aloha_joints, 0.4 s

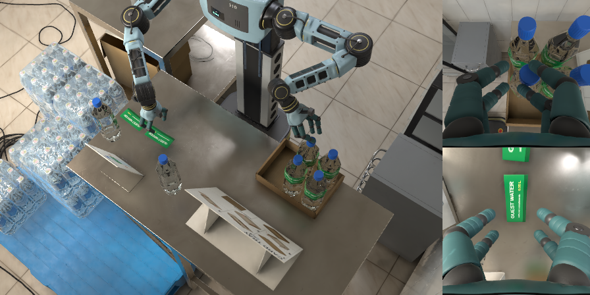R joints 75 16 -90 66 78 -81 -130, 544 -67 122, 0 0 -100, -100 -2 0, 56, tips 18 -36 131, 19 36 131, -19 36 131, -19 -36 131. L joints 70 102 -78 136 -129 107 31, 311 516 275, -1 70 -72, 100 -1 -1, 26, tips 19 25 132, 19 -17 131, -19 -18 131, -19 9 127. Torso joints 836. Base. Camera 1164 836 1840, -35 -31 -88, -59 80 -5
[1.214, 1.774, -1.356, 2.371, -2.258, 1.870, 0.546, 0.23, 0.019, 0.025, 0.132, 0.019, -0.017, 0.131, -0.019, -0.018, 0.131, -0.019, 0.009, 0.127, 1.315, 0.278, -1.562, 1.160, 1.366, -1.416, -2.264, 0.50, 0.018, -0.036, 0.131, 0.019, 0.036, 0.131, -0.019, 0.036, 0.131, -0.019, -0.036, 0.131, 0.836, 0.000, 0.000, 0.000]

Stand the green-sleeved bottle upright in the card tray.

[1.185, 1.707, -1.353, 2.411, -2.341, 1.989, 0.609, 0.26, 0.019, 0.023, 0.131, 0.019, -0.023, 0.131, -0.019, -0.023, 0.131, -0.019, 0.026, 0.132, 1.315, 0.278, -1.562, 1.158, 1.366, -1.416, -2.266, 0.50, 0.018, -0.036, 0.131, 0.019, 0.036, 0.131, -0.019, 0.036, 0.131, -0.019, -0.036, 0.131, 0.836, 0.000, 0.000, 0.000]
